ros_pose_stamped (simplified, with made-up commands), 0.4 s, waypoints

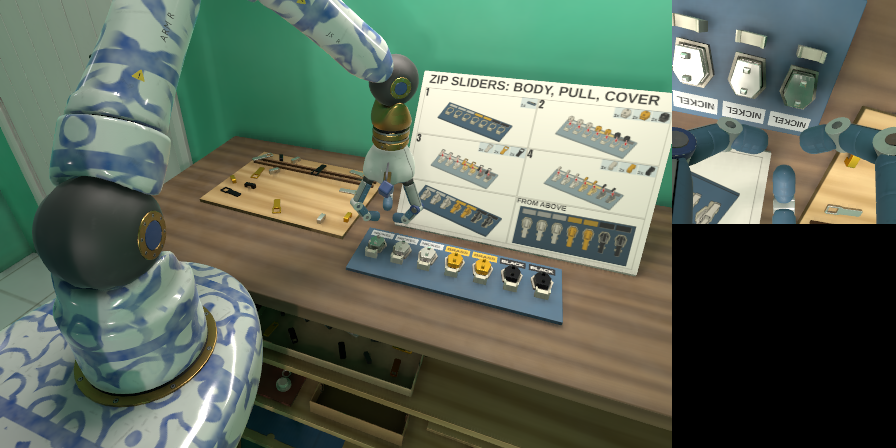R 479 -168 54, 4 1 -100, 28 96 2, 28, tips 0 -22 133, 19 11 133, -19 11 132. Base. Camera -166 -344 496, 76 33 -57, 39 -92 -2
pose: {position: {x: 0.4792, y: -0.1677, z: 0.0537}, orientation: {x: 0.144, y: 0.989, z: 0.006, w: 0.022}}
gripper: {position: 0.0278}
thumb: {thumb_x: 0.0000, thumb_y: -0.0220, thumb_z: 0.1328}
index: {index_x: 0.0192, index_y: 0.0108, index_z: 0.1328}
middle: {middle_x: -0.0188, middle_y: 0.0109, middle_z: 0.1324}
base: {forward: 0.0000, left: 0.0000, turn_left: 0.000}

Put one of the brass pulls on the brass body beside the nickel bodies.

pose: {position: {x: 0.4984, y: -0.0042, z: 0.0529}, orientation: {x: 0.071, y: 0.997, z: 0.001, w: 0.005}}
gripper: {position: 0.0279}
thumb: {thumb_x: 0.0000, thumb_y: -0.0224, thumb_z: 0.1331}
index: {index_x: 0.0188, index_y: 0.0109, index_z: 0.1330}
middle: {middle_x: -0.0188, middle_y: 0.0108, middle_z: 0.1327}
